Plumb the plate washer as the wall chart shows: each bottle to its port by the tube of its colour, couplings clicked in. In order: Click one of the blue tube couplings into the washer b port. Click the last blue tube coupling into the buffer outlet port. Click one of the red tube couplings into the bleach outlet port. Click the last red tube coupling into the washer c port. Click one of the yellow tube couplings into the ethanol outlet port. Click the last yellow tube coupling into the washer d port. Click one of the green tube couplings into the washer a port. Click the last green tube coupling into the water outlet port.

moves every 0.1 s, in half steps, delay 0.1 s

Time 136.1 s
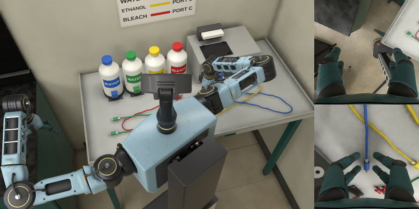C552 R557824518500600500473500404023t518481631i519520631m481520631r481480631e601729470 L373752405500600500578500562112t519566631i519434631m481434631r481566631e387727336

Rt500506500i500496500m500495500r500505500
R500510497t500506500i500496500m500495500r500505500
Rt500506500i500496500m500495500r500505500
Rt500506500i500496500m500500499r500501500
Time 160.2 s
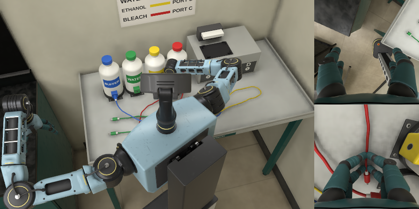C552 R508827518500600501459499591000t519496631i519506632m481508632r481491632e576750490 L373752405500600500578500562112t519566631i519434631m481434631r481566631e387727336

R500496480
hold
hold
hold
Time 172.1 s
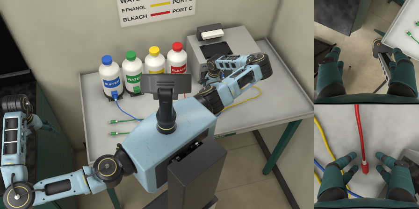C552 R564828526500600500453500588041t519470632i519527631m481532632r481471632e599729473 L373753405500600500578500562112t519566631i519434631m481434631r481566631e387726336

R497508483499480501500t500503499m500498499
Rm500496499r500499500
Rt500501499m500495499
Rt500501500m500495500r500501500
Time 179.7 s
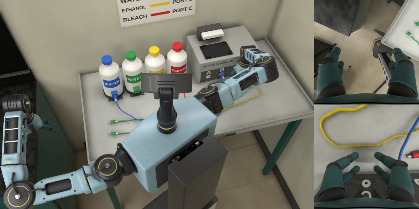C552 R604819536499600503403500476032t519476630i519524631m481524630r481476630e603726467 L373752405500600500578500562112t519566631i519434631m481434631r481566631e387726336

R487454485500514500500t500508498i500488497m500488497r500512497
R472444472500528500500t500497502i500506502m500505502r500495502
R456438462500542500500i500506502
R436438454499560501500
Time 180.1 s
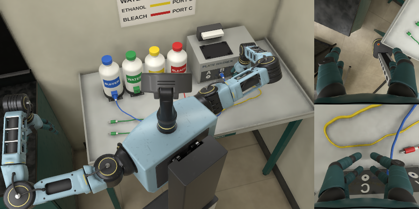C552 R601810532500600504401500489024t519479631i519519630m481519630r481480630e605722461 L374752405500600500578500562112t519566631i519434631m481434631r481566631e387726336

R419442448496576501500e510468462
R404460450496586501500e506478475
R392484455496592501500
R388514468497594503500
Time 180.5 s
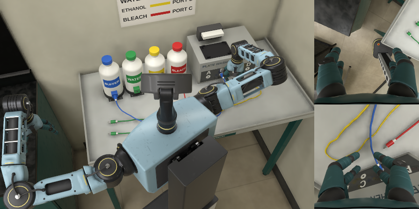C552 R589803525501600503404500527030t519477632i519523631m481523631r481477631e607717456 L373752405500600500578500562112t519566631i519434631m481434631r481566631e387726336

R388540479497594503500
R395558492497588503500
R407568501499582504500
R428568505499566504500
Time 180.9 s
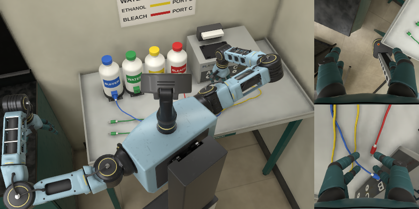C552 R571809523502600501430500571030t519477632i519523631m481523631r481477631e605719461 L373752405500600500578500562112t519566631i519434631m481434631r481566631e387726336

R448562505499552504500
R470550502500532503500
R486534500501518501500
R496520499
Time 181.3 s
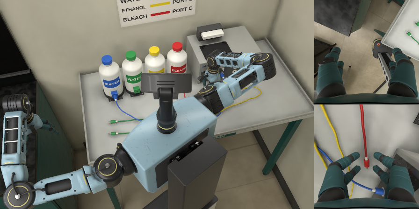C552 R562819524500600500453500588030t519477632i519523631m481523631r481477631e601725470 L373752405500600500578500562112t519566631i519434631m481434631r481566631e387726336

hold
R501504499
hold
hold
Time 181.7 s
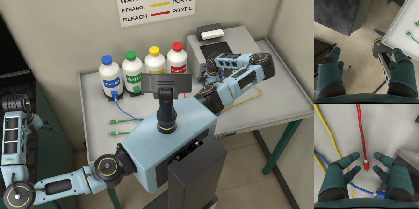C552 R562821524500600500455500589030t519477632i519523631m481523631r481477631e601726471 L373752405500600500578500562112t519566631i519434631m481434631r481566631e387726336

hold
R506514497500494500500t500506500i500495500m500495500r500505500
R507530496500486500500
R507538496499484499500t500506500i500495500m500495500r500505500
R506534497499486499500t500506500i500495500m500495500r500505500
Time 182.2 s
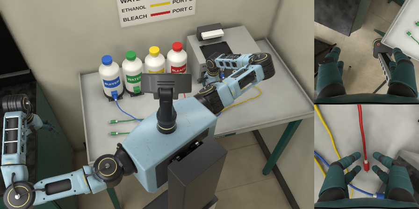C552 R563823524500600500452500588023t519481632i519520631m481520631r481480631e600727471 L373752405500600500578500562112t519566631i519434631m481434631r481566631e387726336

R504522499t500506500i500495500m500495500r500505500
R503510497500496500500t500506500i500495500m500495500r500505500
Rt500506500i500495500m500495500r500505500
Rt500506500i500495500m500500499r500499500
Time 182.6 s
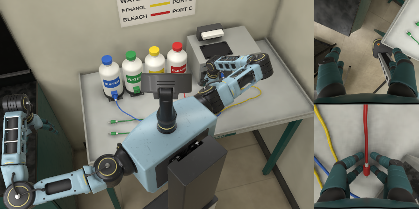C552 R563828524500600500447501585010t519489632i519514631m481516632r481484631e599728473 L373752405500600500578500562112t519566631i519434631m481434631r481566631e387726336

Rt500506500i500495500r500499500
Rt500507499i500495500m500500499
Rt500507499i500494500
Rt500506499i500493499
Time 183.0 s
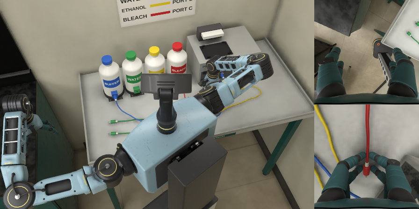C552 R563828523500600500447501585003t518492632i519512632m481516631r481483632e599728473 L373752405500600500578500562112t519566631i519434631m481434631r481566631e387726336

Rt500515492i500480490m500482493r500520492
Rt500527483i500463475m500465480r500537478
Rt500535473i500453459m500455465r500546464
hold
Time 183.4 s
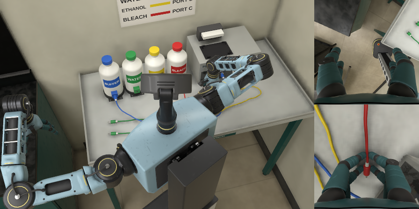C552 R563828523500600499447501585001t518493632i519510632m481514631r481487631e599728473 L373753405500600500578500562112t519566631i519434631m481434631r481566631e387726336

hold
R500492500i500455461
R501478499
R507454499500494500500
R517434494500486500500
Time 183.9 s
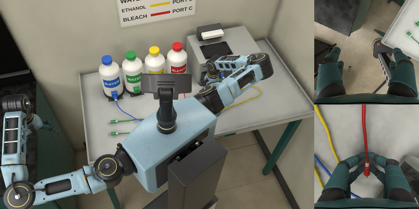C552 R563826524500600500447501584001t518493632i519510632m481514630r481488631e600727472 L373752405500600500578500562112t519566631i519434631m481434631r481566631e387726336

R531418488500474500500
R548410486501460499500
R566410484501444499500e526456436
R582416488501430499500e525460432
